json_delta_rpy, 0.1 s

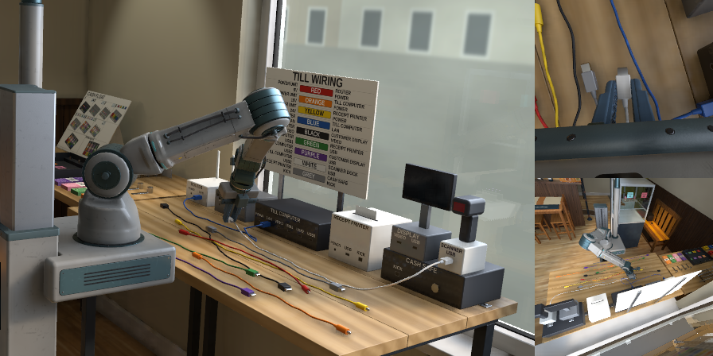R 541 187 867, 9 46 -88, 98 -20 0, 16. Base. Camera -695 -1531 1410, 61 77 -19, 79 -61 7

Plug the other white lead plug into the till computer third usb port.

{"arm": {"position": {"x": 3.1, "y": -17.1, "z": 2.8}, "rotation": {"roll": -0.1, "pitch": -0.1, "yaw": -5.4}, "grip": 0.00}}
